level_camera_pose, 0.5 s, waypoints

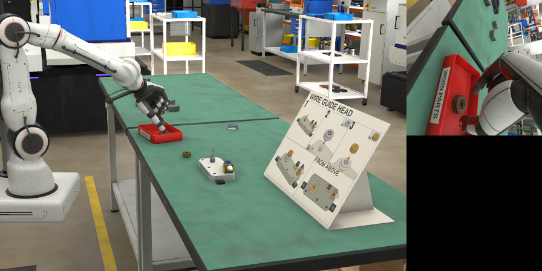R -155 571 2141, 53 85 2, -4 0 100, 33, tips 22 28 177, 22 103 178, 9 63 93, -14 59 82, -31 58 74. Base. Camera 620, 0 27 96, 100 0 0
R461643785553585502496500600033t500500500i500500500m500500500r500500500l500500500 B500500500

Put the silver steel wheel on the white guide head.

R481635793552585500499500600045t499493500i499509500m499499512r500498510l501498507
